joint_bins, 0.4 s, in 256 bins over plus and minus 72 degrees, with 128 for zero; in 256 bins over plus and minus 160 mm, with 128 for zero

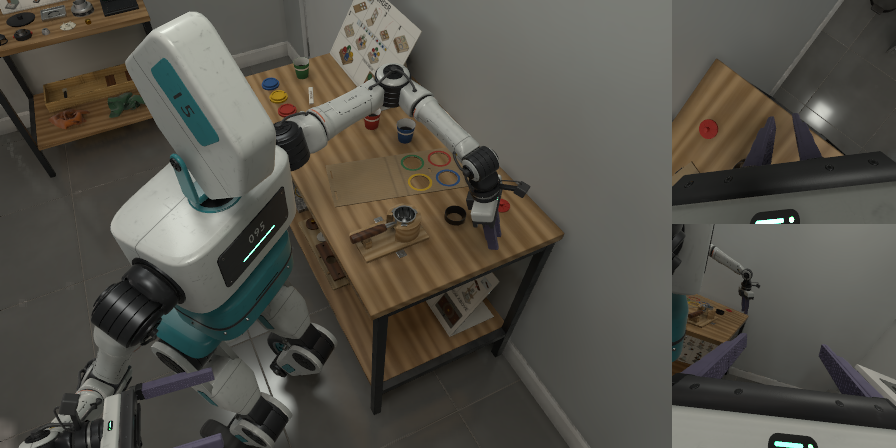R joints -25 10 78 141 -49 95 -60, 241 -282 280, 66 75 -7, 73 -62 29, 128. L joints 102 71 -109 99 -101 71 40, 514 435 97, 28 10 -95, 17 -98 -5, 30. Torso joints 300. Base. Camera 603 -416 1104, -35 53 -77, 86 51 -4

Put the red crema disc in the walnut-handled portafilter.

128 128 128 128 128 128 128 255 127 130 125 93 149 132 71 60 128 128 128 128
